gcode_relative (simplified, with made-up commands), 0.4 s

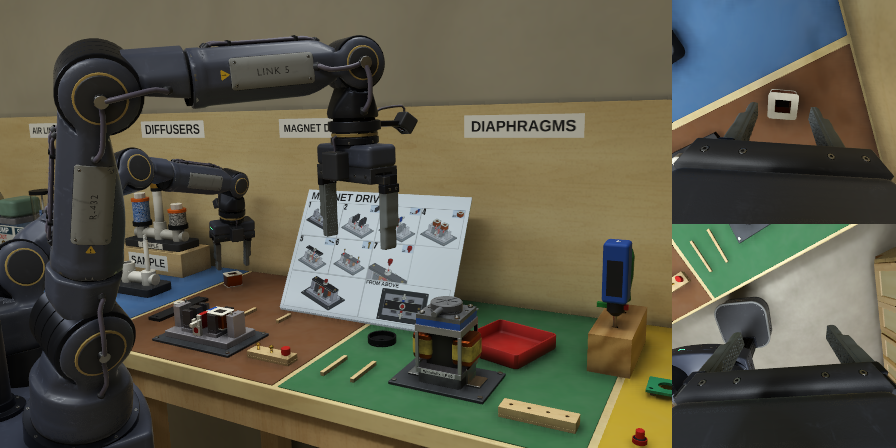R 375 -416 310, 0 0 -100, 0 -100 0, 110. L 644 432 62, 3 17 -99, 98 -18 0, 67. Base. Camera -184 -1082 499, 60 77 -20, 78 -62 -4

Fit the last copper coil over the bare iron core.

T2 G91 G1 X-1.0 Y3.6 Z-18.7 A0.0 B0.0 C0.0 S56.3
